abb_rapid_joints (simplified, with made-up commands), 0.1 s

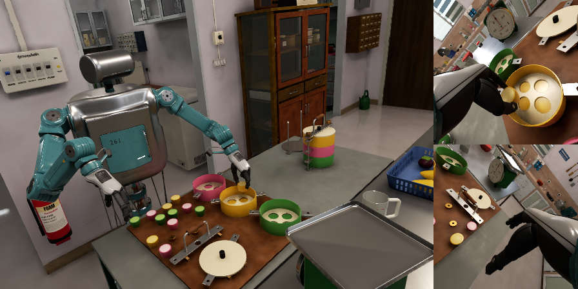R joints 56 21 -31 102 36 -95 19, 559 -140 223, 0 0 -100, 94 35 0, 96, tips 15 -12 123, 21 106 124, 4 106 125. L joints 25 43 -16 108 27 -79 35, 518 354 99, 0 0 -100, -98 -21 0, 23, tips 15 -21 124, 15 -73 125, 6 -45 62. Torso joints 325. Base. Camera 1383 -194 714, -82 43 -38, 50 86 -11
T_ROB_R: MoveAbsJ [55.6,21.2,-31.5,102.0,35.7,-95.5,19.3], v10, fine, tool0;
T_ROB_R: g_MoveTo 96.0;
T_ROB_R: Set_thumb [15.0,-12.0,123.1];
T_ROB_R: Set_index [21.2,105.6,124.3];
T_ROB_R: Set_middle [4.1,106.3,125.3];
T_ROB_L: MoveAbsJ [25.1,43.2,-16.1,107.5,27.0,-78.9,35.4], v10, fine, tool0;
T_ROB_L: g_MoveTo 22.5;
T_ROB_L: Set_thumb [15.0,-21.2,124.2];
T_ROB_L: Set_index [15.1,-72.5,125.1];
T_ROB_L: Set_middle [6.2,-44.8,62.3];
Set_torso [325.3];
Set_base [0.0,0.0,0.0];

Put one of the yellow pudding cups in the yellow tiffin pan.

T_ROB_L: MoveAbsJ [24.4,42.8,-16.4,107.1,26.3,-77.9,35.6], v30, fine, tool0;
T_ROB_L: g_MoveTo 7.6;
T_ROB_L: Set_thumb [15.4,-31.7,122.3];
T_ROB_L: Set_index [16.2,-61.9,123.2];
T_ROB_L: Set_middle [6.2,-44.8,62.2];
Set_base [0.0,0.1,0.0];
